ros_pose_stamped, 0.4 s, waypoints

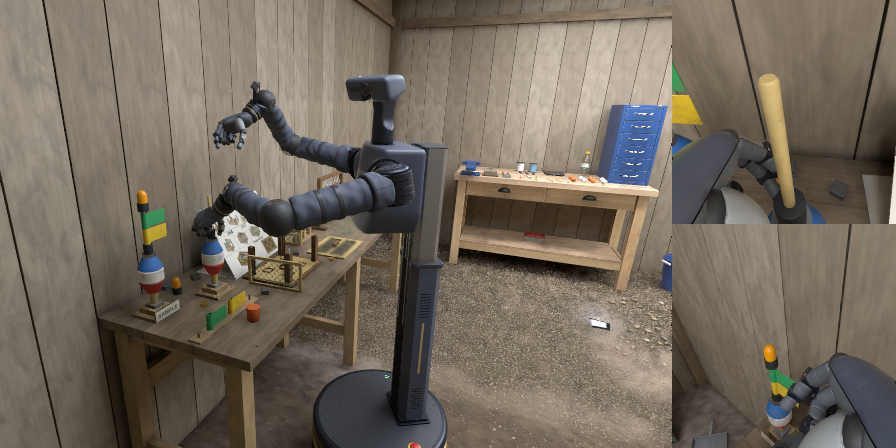R 540 -56 1295, 5 64 -77, 100 -9 0, 33, tips 15 14 124, 15 79 125, 7 44 74, -10 40 66, -21 39 60. L 618 -90 992, -2 -49 -87, -100 4 0, 38, tips 15 -20 125, 23 -74 125, 6 -73 125, -10 -40 65, -22 -39 59. Base. Camera 376 1264 1428, -14 -95 -29, -99 14 2
right_pose: {position: {x: 0.5397, y: -0.0557, z: 1.2948}, orientation: {x: -0.693, y: -0.635, z: -0.251, w: 0.233}}
right_gripper: {position: 0.0329}
right_thumb: {thumb_x: 0.0149, thumb_y: 0.0136, thumb_z: 0.1241}
right_index: {index_x: 0.0153, index_y: 0.0792, index_z: 0.1254}
right_middle: {middle_x: 0.0065, middle_y: 0.0438, middle_z: 0.0742}
right_ring: {ring_x: -0.0097, ring_y: 0.0401, ring_z: 0.0662}
right_little: {little_x: -0.0211, little_y: 0.0388, little_z: 0.0597}
left_pose: {position: {x: 0.6178, y: -0.0901, z: 0.9924}, orientation: {x: 0.671, y: -0.696, z: 0.176, w: 0.186}}
left_gripper: {position: 0.0380}
left_thumb: {thumb_x: 0.0148, thumb_y: -0.0203, thumb_z: 0.1245}
left_index: {index_x: 0.0234, index_y: -0.0737, index_z: 0.1254}
left_middle: {middle_x: 0.0061, middle_y: -0.0730, middle_z: 0.1251}
left_ring: {ring_x: -0.0099, ring_y: -0.0402, ring_z: 0.0654}
left_little: {little_x: -0.0218, little_y: -0.0392, little_z: 0.0588}
base: {forward: 0.0000, left: 0.0000, turn_left: 0.000}

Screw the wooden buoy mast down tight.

right_pose: {position: {x: 0.5394, y: -0.0557, z: 1.2952}, orientation: {x: -0.692, y: -0.635, z: -0.251, w: 0.233}}
right_thumb: {thumb_x: 0.0143, thumb_y: 0.0142, thumb_z: 0.1241}
right_index: {index_x: 0.0153, index_y: 0.0794, index_z: 0.1254}
right_middle: {middle_x: 0.0065, middle_y: 0.0439, middle_z: 0.0740}
right_ring: {ring_x: -0.0097, ring_y: 0.0401, ring_z: 0.0659}
right_little: {little_x: -0.0209, little_y: 0.0388, little_z: 0.0597}
left_pose: {position: {x: 0.6179, y: -0.0905, z: 0.9937}, orientation: {x: 0.836, y: -0.484, z: 0.225, w: 0.130}}
left_thumb: {thumb_x: 0.0148, thumb_y: -0.0205, thumb_z: 0.1245}
left_index: {index_x: 0.0233, index_y: -0.0736, index_z: 0.1255}
left_middle: {middle_x: 0.0062, middle_y: -0.0732, middle_z: 0.1255}
left_ring: {ring_x: -0.0099, ring_y: -0.0405, ring_z: 0.0653}
left_little: {little_x: -0.0216, little_y: -0.0391, little_z: 0.0591}
